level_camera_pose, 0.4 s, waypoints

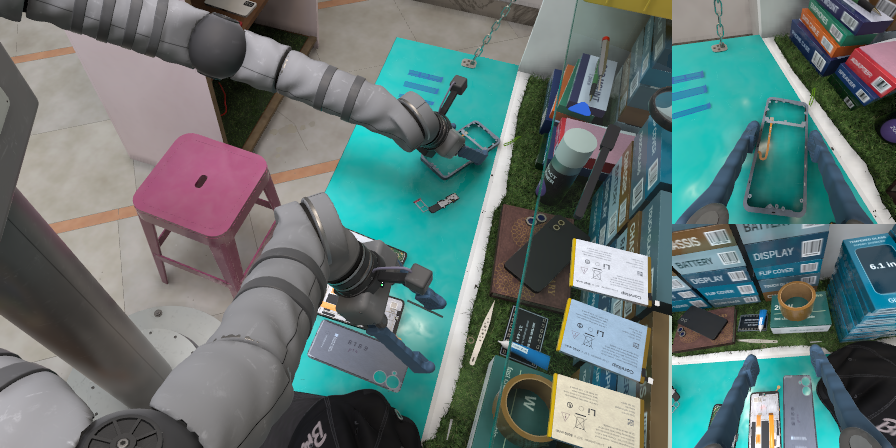R 125 701 267, 62 77 -17, -27 0 -96, 80. L 260 825 719, 56 71 43, 61 0 -79, 75. Camera 848, 0 84 54, 100 0 0
R531675317562577483473500404080 L565706430556571543561500421075

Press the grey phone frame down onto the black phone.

R531675317562576483474500404080 L555696418562571534548500412066
